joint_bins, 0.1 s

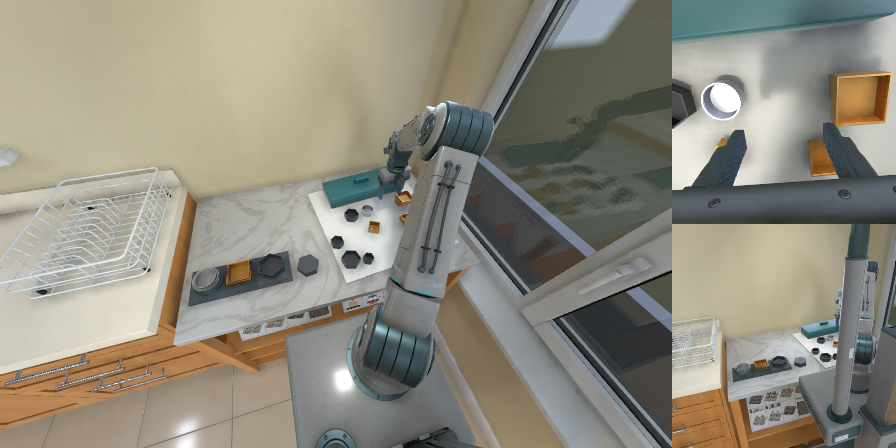R joints 37 44 17 87 -15 51 -20, 584 -256 117, 1 -1 -100, 8 -100 1, 72. Torso joints 549. Base. Head -15 51. Camera -3 130 735, 61 -17 -77, -26 -96 0

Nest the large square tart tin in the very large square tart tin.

130 131 127 123 128 130 126 168 128 128 128 128 128 128
